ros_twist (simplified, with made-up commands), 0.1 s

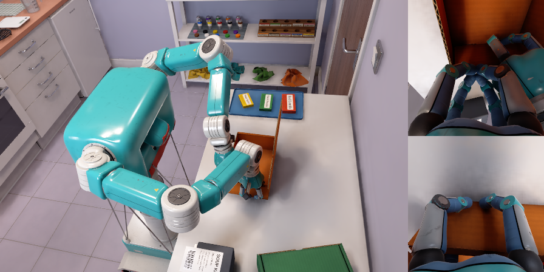R 503 -109 18, 7 -1 -100, -70 71 -6, 16, tips 0 -16 121, 15 0 120, 0 13 120, -12 0 120. L 433 -105 88, 23 -17 -96, 72 69 5, 3, tips 0 8 122, 8 0 122, 0 -8 122, -7 0 122. Base. Camera 592 -751 973, -25 66 -71, 96 24 -11

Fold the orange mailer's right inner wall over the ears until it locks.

right_twist: {linear: {x: 0.000, y: 0.000, z: 0.000}, angular: {x: 0.00, y: 0.00, z: 0.00}}
right_gripper: {position: 0.001}
right_thumb: {thumb_x: 0.000, thumb_y: 0.046, thumb_z: -0.016}
right_index: {index_x: -0.057, index_y: 0.000, index_z: -0.028}
right_middle: {middle_x: 0.000, middle_y: -0.045, middle_z: -0.028}
right_ring: {ring_x: 0.053, ring_y: 0.000, ring_z: -0.032}
left_twist: {linear: {x: 0.002, y: 0.001, z: -0.022}, angular: {x: 0.00, y: 0.00, z: 0.00}}
left_gripper: {position: 0.000}
left_thumb: {thumb_x: 0.000, thumb_y: 0.000, thumb_z: 0.000}
left_index: {index_x: 0.000, index_y: 0.000, index_z: 0.000}
left_middle: {middle_x: 0.000, middle_y: 0.000, middle_z: 0.000}
left_ring: {ring_x: 0.000, ring_y: 0.000, ring_z: 0.000}
cmd_vel: {linear: {x: 0.000, y: 0.000}, angular: {z: 0.00}}
